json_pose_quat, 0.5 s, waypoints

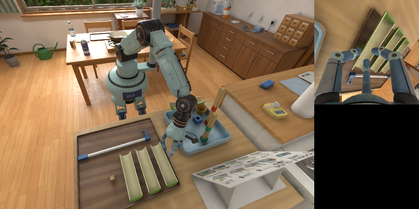R 628 33 109, 26 -32 -91, 1 -94 34, 29, tips 0 -22 147, 19 11 146, -19 11 147. Base. Camera 938 -187 773, -65 29 -70, 37 93 5
{"arm": {"position": [0.628, 0.033, 0.109], "rotation": [0.169, 0.977, 0.025, 0.128], "gripper": 0.029, "thumb": [0.000, -0.022, 0.147], "index": [0.019, 0.011, 0.146], "middle": [-0.019, 0.011, 0.147]}, "base": [0.000, 0.000, 0.000]}

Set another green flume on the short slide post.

{"arm": {"position": [0.642, 0.017, 0.061], "rotation": [0.162, 0.977, 0.008, 0.141], "index": [0.020, 0.011, 0.147], "middle": [-0.019, 0.010, 0.147]}}
